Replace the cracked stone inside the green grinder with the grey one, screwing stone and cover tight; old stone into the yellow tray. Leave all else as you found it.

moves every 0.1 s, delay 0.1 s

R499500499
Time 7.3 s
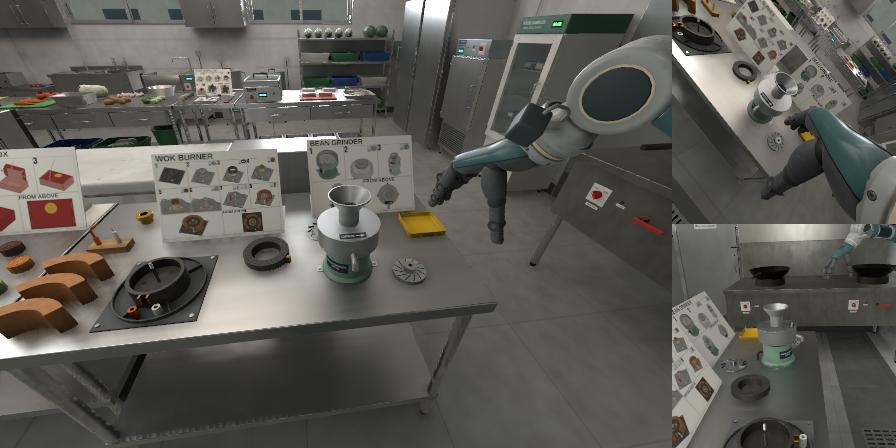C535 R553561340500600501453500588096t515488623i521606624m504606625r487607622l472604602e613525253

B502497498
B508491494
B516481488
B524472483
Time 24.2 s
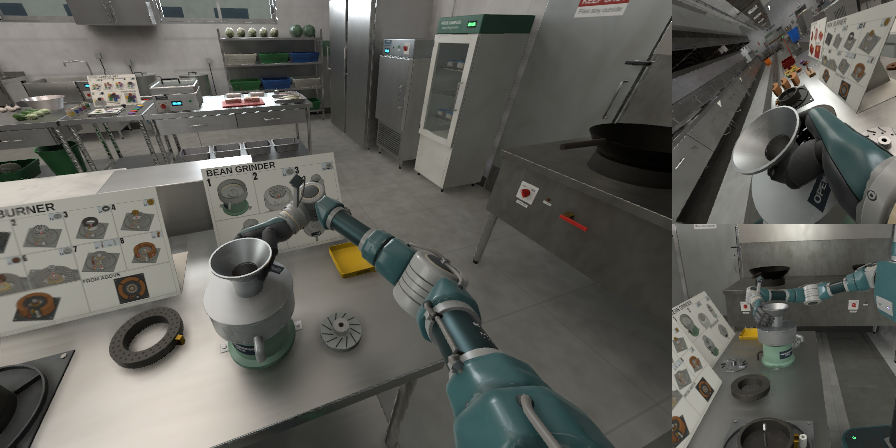C535 R458599346495538408400499505049t516515624i521578625m504579625r488578621l477580608e542592329

R498494499500492499500
Rt502538489r500497500l495501500
hold
hold
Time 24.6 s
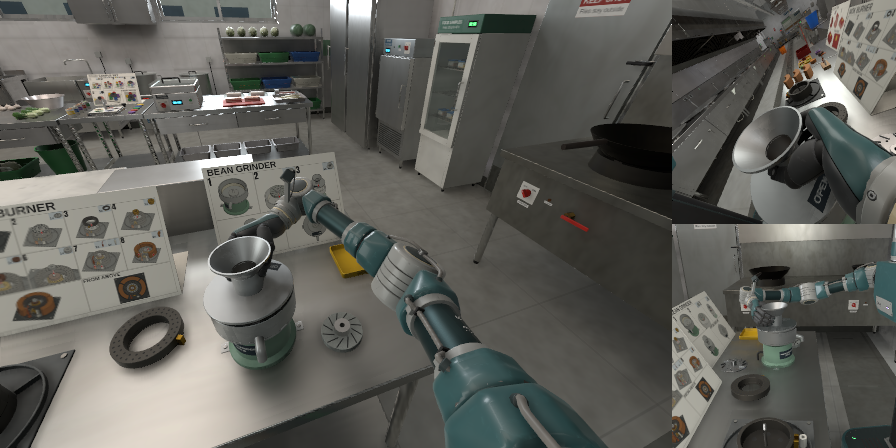C535 R459598345505538408400500494049t516515624i520579625m504579625r488578621l474581609e532588330

R500489499
R501481503500502500500
R508481517500512500500e516490503
R516487532500523500500l498500500
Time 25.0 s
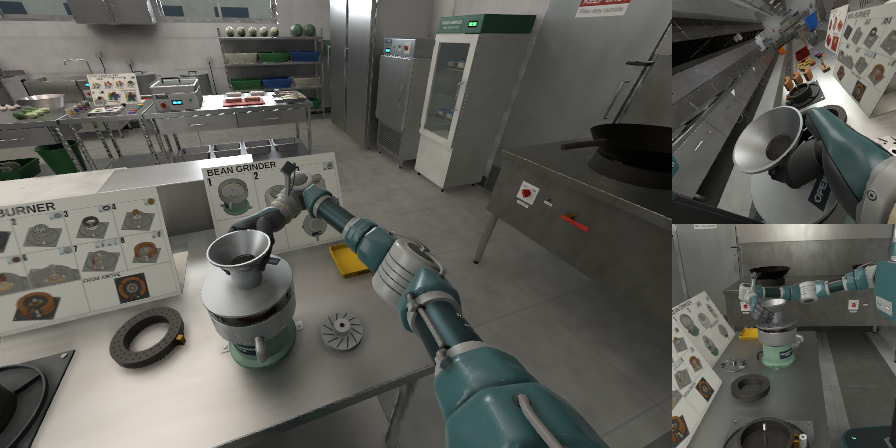C535 R459593347503538407400500497049t516516624i520579625m504580625r488578621l474582608e533586331

R525493546500533501500
R529498552500539500500
R530500554500542500500
R529499554500543500500e553501486
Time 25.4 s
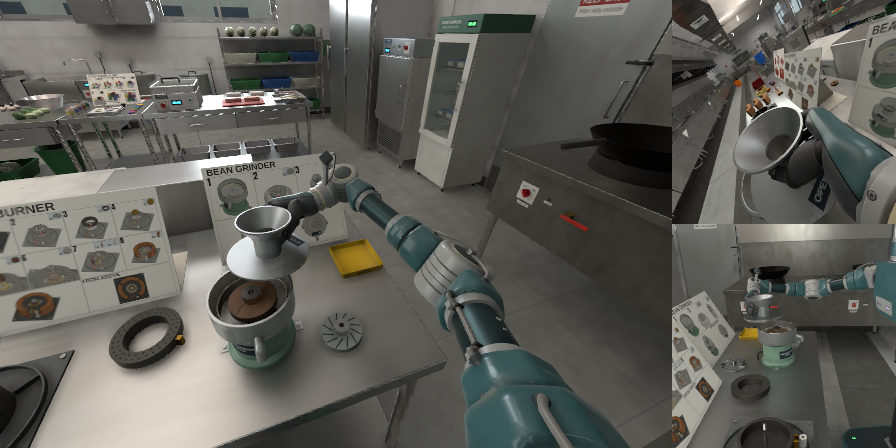C535 R466591364465538414407500538049t515516624i520579625m504580625r488578621l474582608e551586329

R528502553500543500500
R525509548500540500500
R517528532500529500500t502536490l499500500
R508548514500517500500
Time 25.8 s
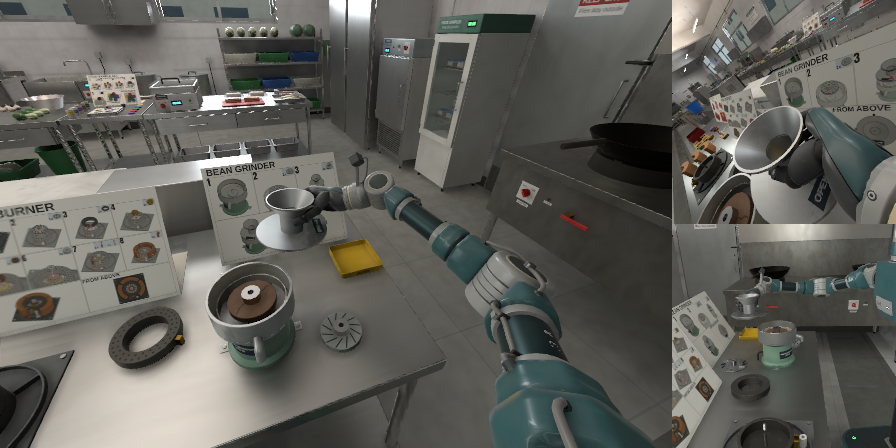C535 R477594391420537454450500587049t515516624i520579625m504580625r488578621l474582608e571587323

R500561500500508500500
R497562493e494528491
R497559491e490527492
R498554492r500496499l500499500e487526492
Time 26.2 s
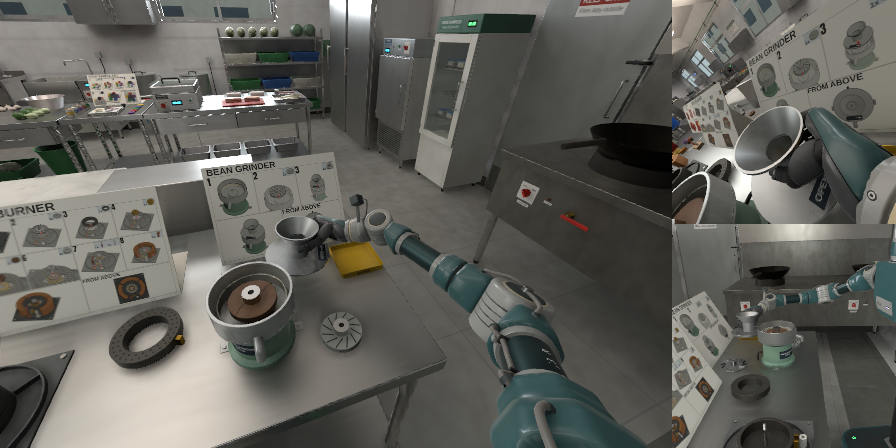C535 R477619392415537462459500591049t515516624i520579625m504580625r488579622l474582608e573597318

R499542494e487521494
R499529496e488514497
R499520498i500483498l498495501
R499515498
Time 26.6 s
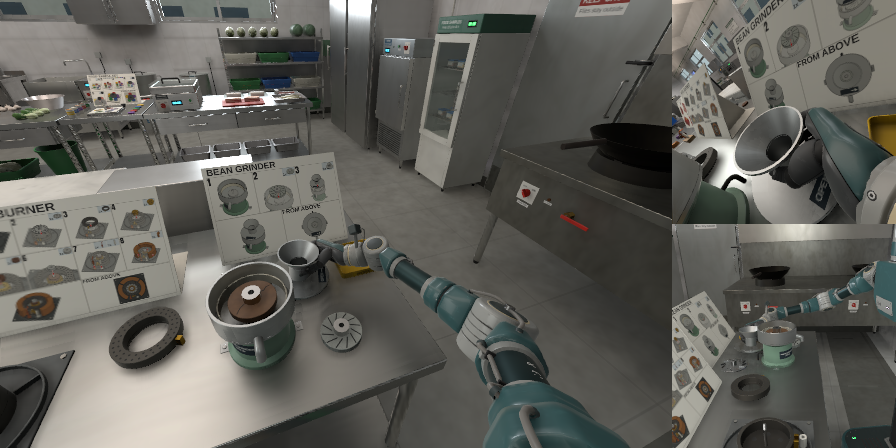C535 R477637390415537462459500591049t514516624i520579625m504580625r488579621l475581608e568606315

R500508498
R501506498t503536490i500483497r500497500l496498501
hold
hold
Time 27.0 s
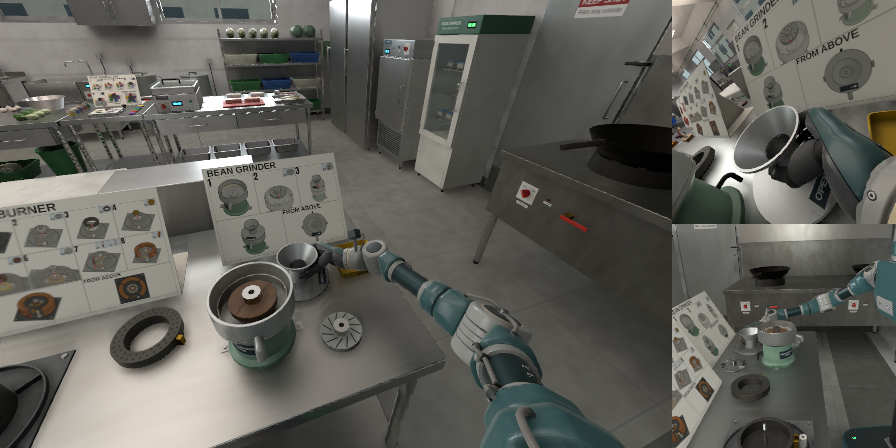C535 R476638391415537463459499591049t516516624i521580626m504580625r488579621l477580609e566608316

Rt501527494i500487498m500492498r500497500l496499500
Rt500509499i500495500m500497500r500499500l499500500
R500504498t500499500i500501500m500501500r500501500l500501500
R500503498i499502500r500502500l499502500
R500502498t499499500i499502500m500502500r500502500l499503500
R501500498t499499500i500502500m500502500r500503500l500503500
R507497501t499494500i500505500m500506500r500506500l499507500
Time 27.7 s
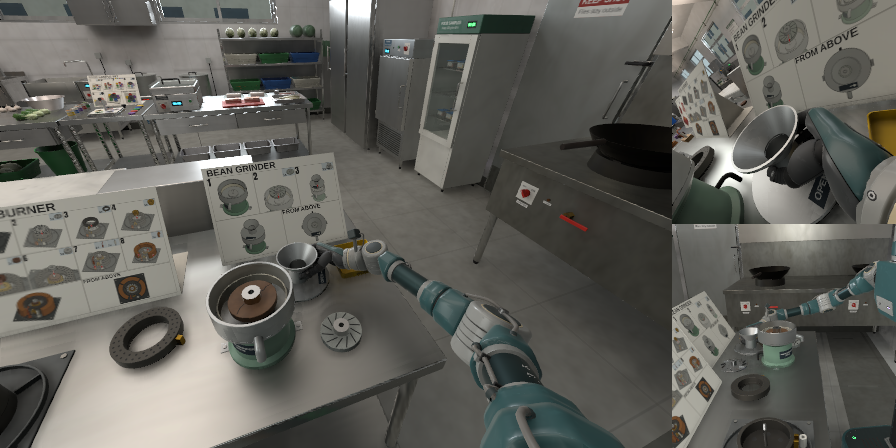C535 R476639391415537463460499591053t517513624i521582626m504582625r488580621l478580608e566608316

R514494504t499488499i500510499m500511500r499509500l496514499
R521488508t499486499i500514499m500515500r499509500l496514498
R524483510501500499500t500490500r499511500l497508498
R523474509502499495500i500504500m500504500r500506500l498504499
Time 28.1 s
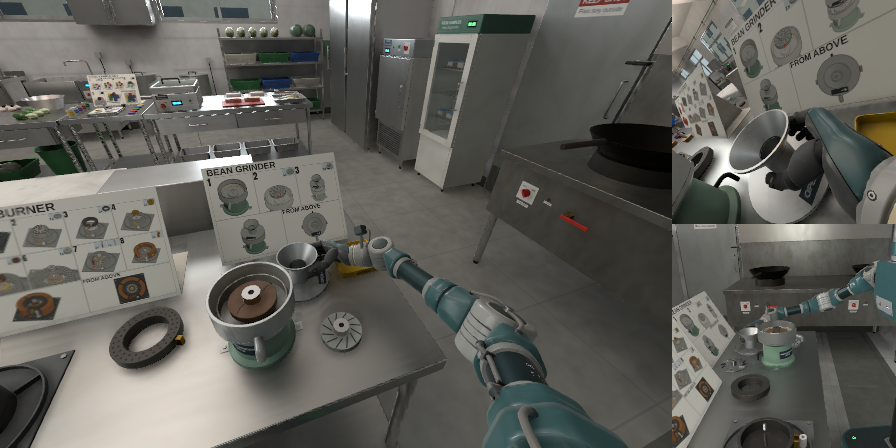C535 R480637392415537462460500591070t515505624i521590625m504591625r488589621l475592608e568606315

R518465507504498491500m500498500
R512452504506498486500i500499500m500498500e518462510
R506445499509497482500i500499500e518455511
R497444488511496478500
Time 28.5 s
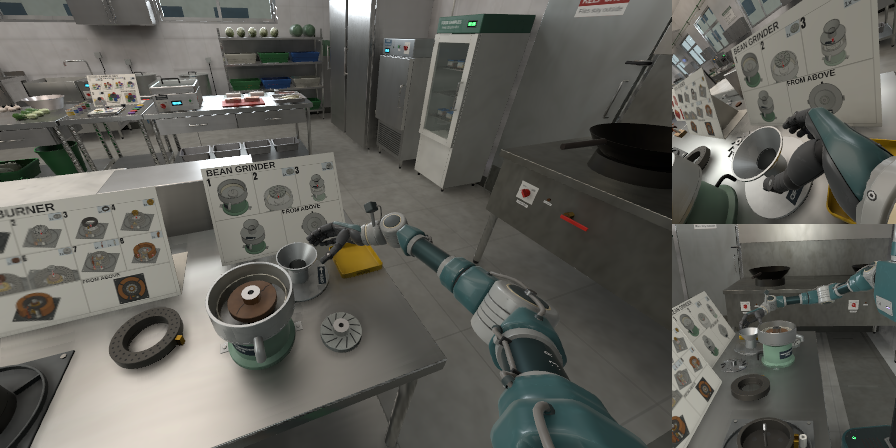C535 R490623396421549463458500591084t515497624i521596625m504596625r488596621l473596607e575595318

R487451475512495477500t500503500i500497500m500497500r500496500l499497501
R476464462512495478500t500509500i500491500m500492500r500491500l499492503
R469477454511495479500t500512500i500488500m500488500r500489500l500495502
R466484450511495480500i500495501m500498500r500495500l500499500
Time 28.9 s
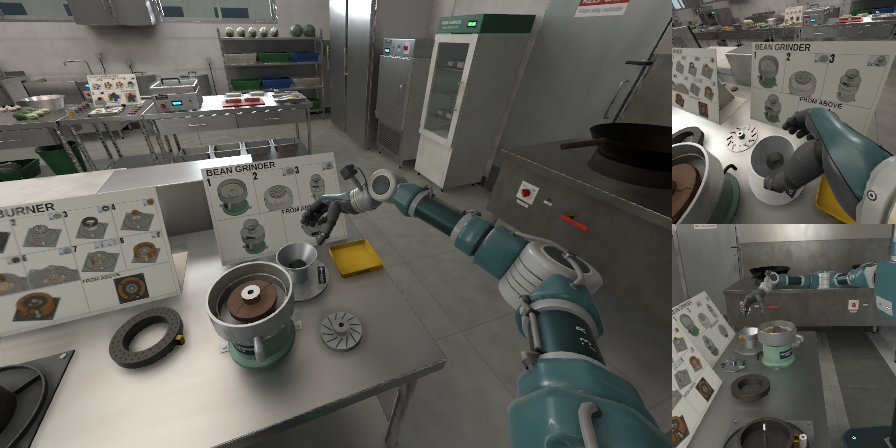C535 R486604388444577470453500588076t516501624i521592625m504593625r488592621l473590609e581578320

R465486449511495481500t499500500i500499500m500499500
R465487449512495481500t499500500i500499500m500499500r500498500l500498500
R465487449512494481500t500513499i500492499m500494499e471486516
R465488449512495482500t500501500i500499500m500498500e462484518
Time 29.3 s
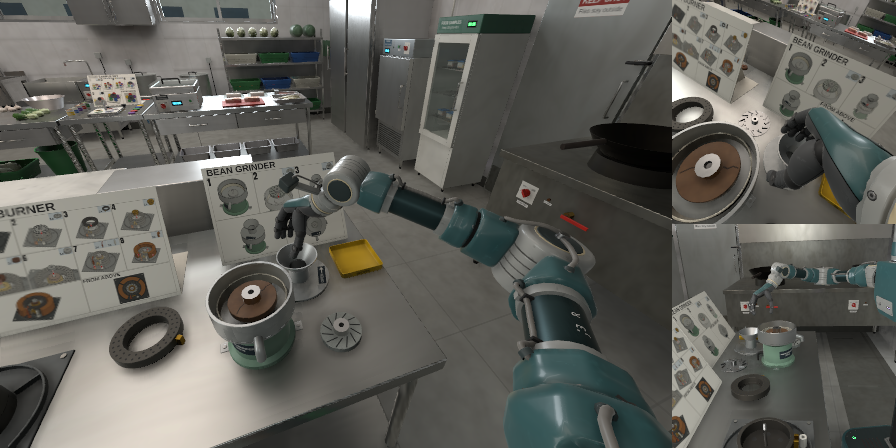C535 R473598368470594482447500585064t515507625i521586626m504588625r488586621l473588609e575572325

R467492451512495483500t500505500i500497500m500497500e457485517
R473504460510496486500t500495500i500502500m500499500e462491512
R481515471507497490500
R490522483503498494500t500497500
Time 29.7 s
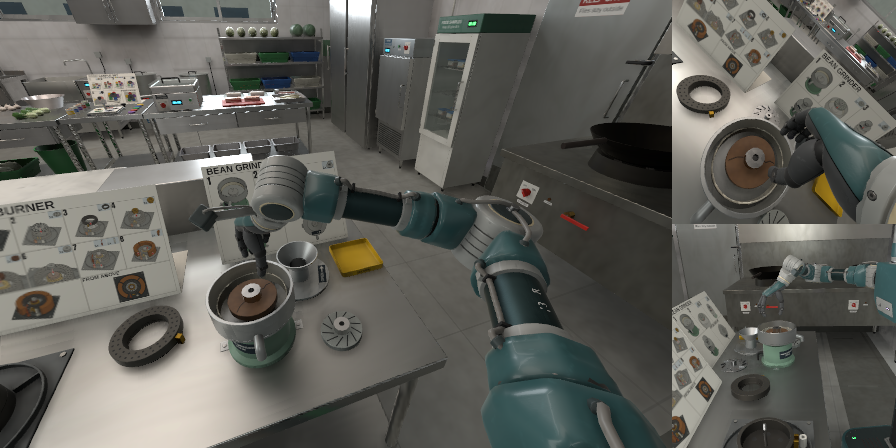C535 R461596349495600497441499581054t515513624i521582625m504583625r488584621l473586609e560566331

R497521493
R500511499
R500503499
hold
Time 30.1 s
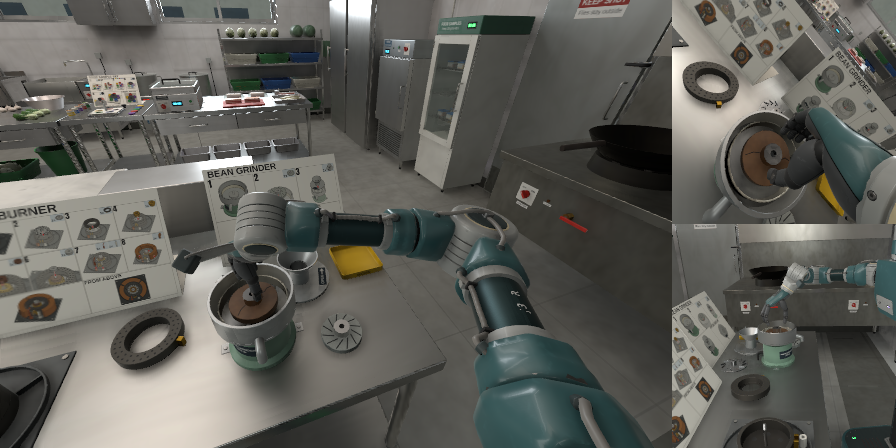C535 R459605345500600500440500580058t515510624i521583625m504583625r488584621l473586609e556570332

hold
R499508499
R498516499
R499520499
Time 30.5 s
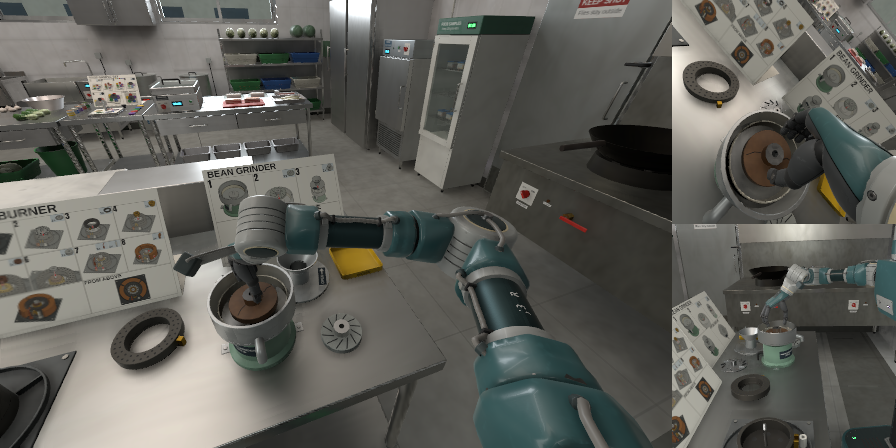C535 R458606345500600500440500580058t515510624i521583625m504583625r488584621l473586609e556571332

R499518499
R499516499
R499513499
R500516498
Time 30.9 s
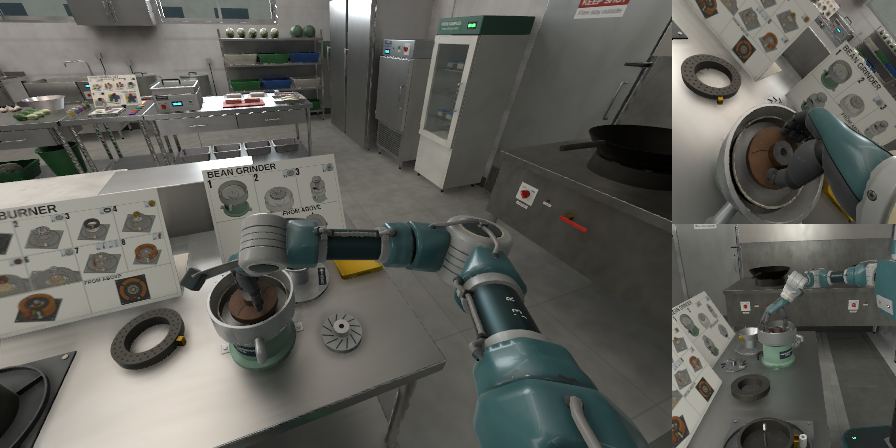C535 R458613346500600500440500580058t515510624i521582625m504582625r488584621l473586609e556574332

R500520498500499499500m500501501
R500520498500492499500
R501520497500484499500i500502501m500502502
R501520497500476499500t499502501i501503501
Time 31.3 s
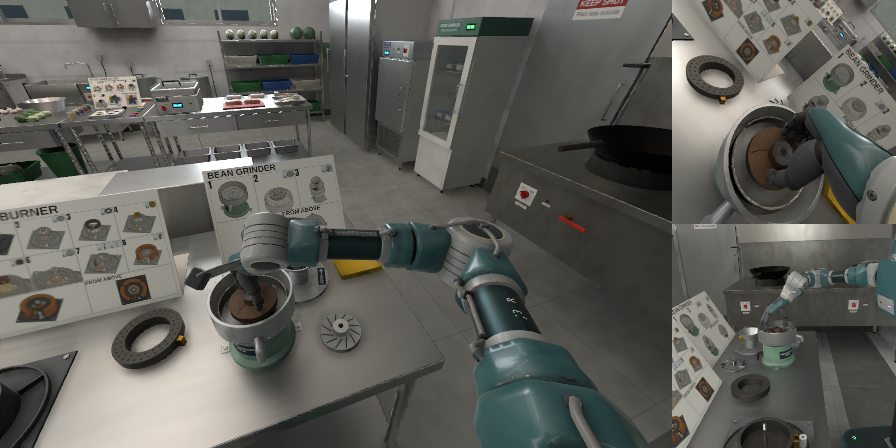C535 R457614347499600500437499578058t516509624i520582625m504581625r488584621l473586609e556575333

R500520496500470499500i502502501m500504502e517502495
R501521497499466499500t496502500m501504501
R501521497499462499500t495502500i503502500m501504501
R501521497499459499500m501504501
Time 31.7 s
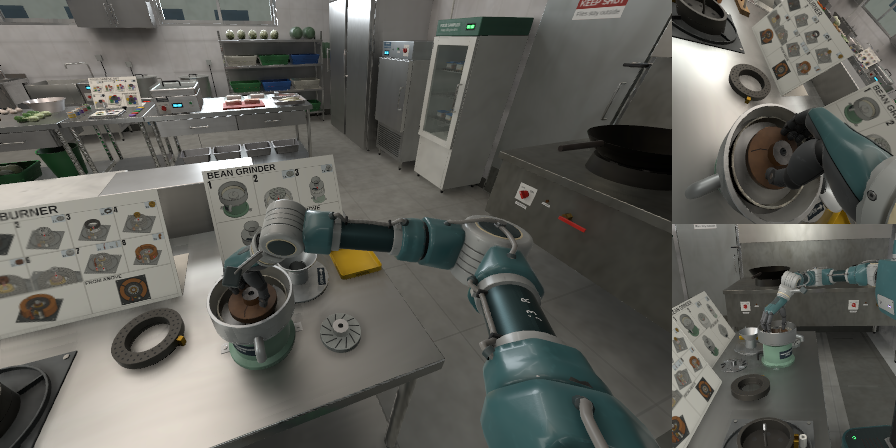C535 R457614347499600501412499547057t518510624i520583626m504582625r488584621l473586609e561574332

R501521498500458499500t496502501i502503500m500504501
R502521499500460499500
R502521499500464499500i501503500m499504501
R501521500499477500500m499504501
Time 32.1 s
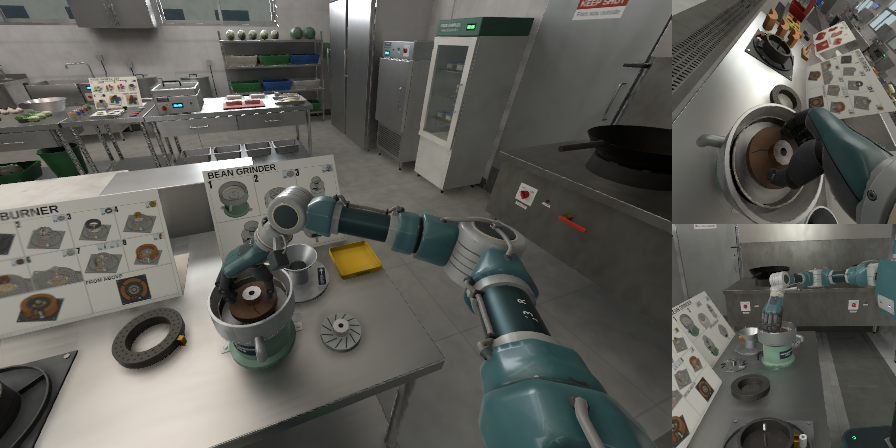C535 R457613346500600501401500485058t515510625i522583625m505583625r488584621l473586609e559575332

hold
Ri500503500
hold
R500519500499499501500t496498500i500506500m498507501r500503500l500503500
R498509501497499506500t496493500i500510500m498512501r500506500
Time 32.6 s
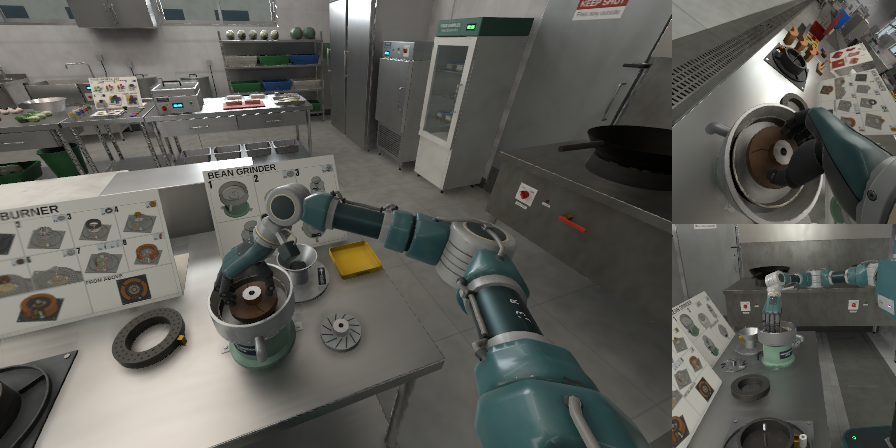C535 R457613346500600501404500472058t515511625i522584625m505583625r488584621l473586609e556576333

R496499501495500514500t496496500i500507500m498509501r500502500
R497492501493500523500t497491500i499505500m500507500r500506500l500505498
R499490501492500527500t498487499i499506500m501506499r500510500l500509496e526522487
R496494503494500520500t498485498i500509500m501508499r500513500l500510496e513516492
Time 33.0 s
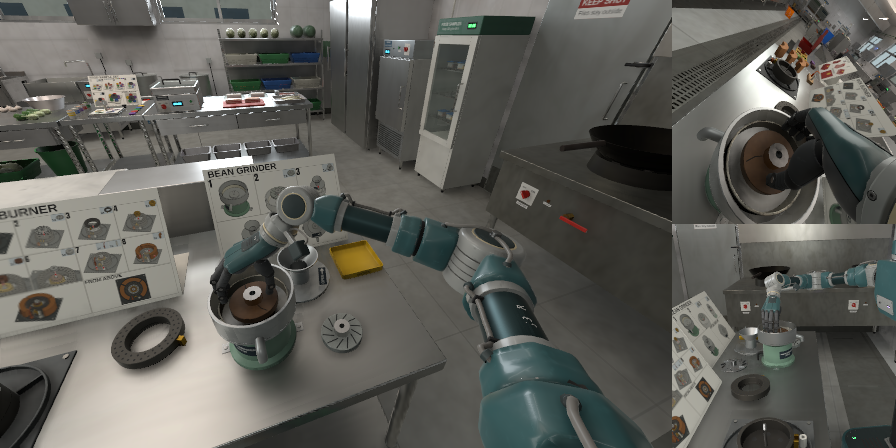C535 R456611345484599495406483472076t514502625i521592625m503593626r488589621l473590609e562579329

R490501507498500510500t499486497
R484505511t498489497i500503500
R478507513499499502500t498492497l500501499
R467507505499498501500t497496498
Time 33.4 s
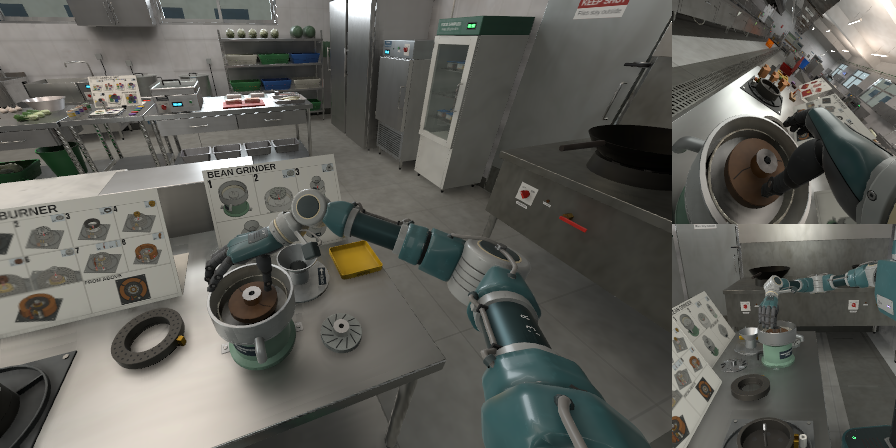C535 R452609348467594490410465473096t516489623i521601625m504601625r488601621l472600605e562583329

R458507492500498501500t496500499
R465506469500498502500t497506502l500499501
R483506451500498503500t502509503e503505498
R514505450499498503500t509509504l500499501e528502494
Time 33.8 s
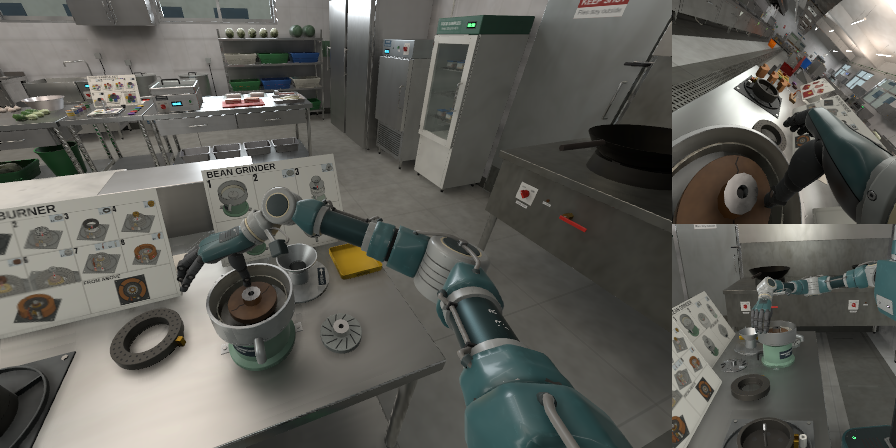C535 R439609348468594490410466472096t509482620i521601625m504601625r488602621l472601604e549584331

R538505463498498502500t515507504l500501500
R549505492t515501502
R544506519498499501500t512497501
R521506539498498501500t509495500
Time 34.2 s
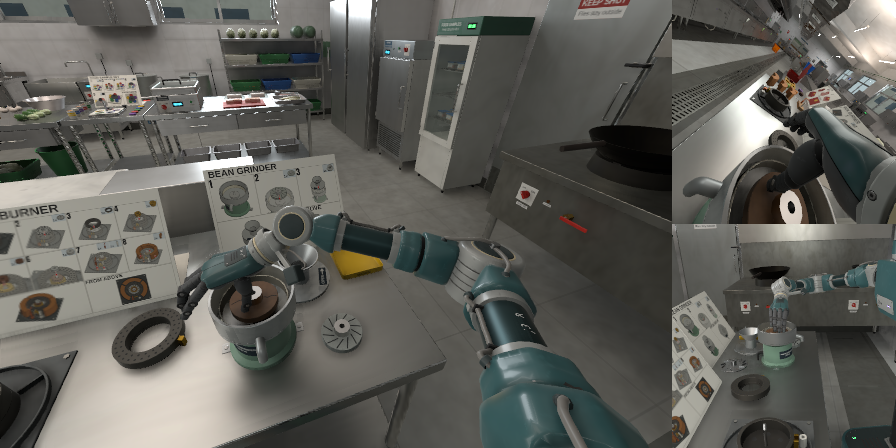C535 R447609332467594490412466468088t510498624i521601625m504601625r488602621l472600605e564583328

R496506545t506492499
R470507534499498501500t499491498e460504511
R454507515500497501500t496492498
R454507486t494495498
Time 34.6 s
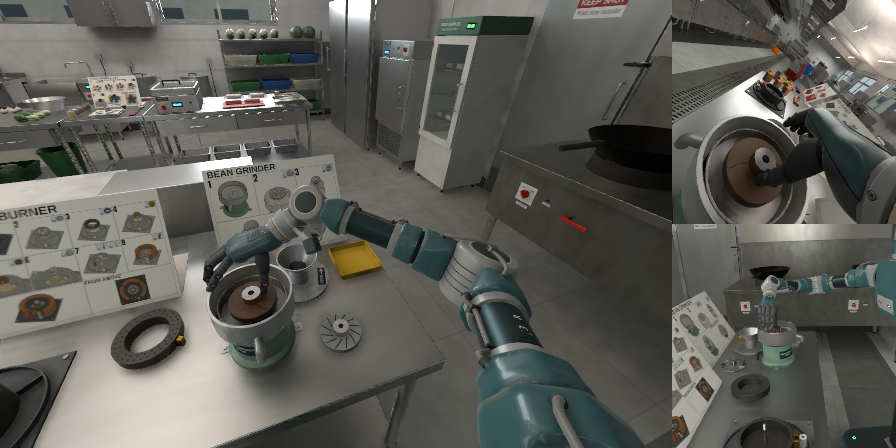C535 R450608349467594487412465467091t527496625i521601625m504601625r488602621l473599605e557584330

R466507463500498501500t493499499
R494507451500498502500t491503501e512505497
R519506452500498503500t492507502
R540506472499498503500t496508502
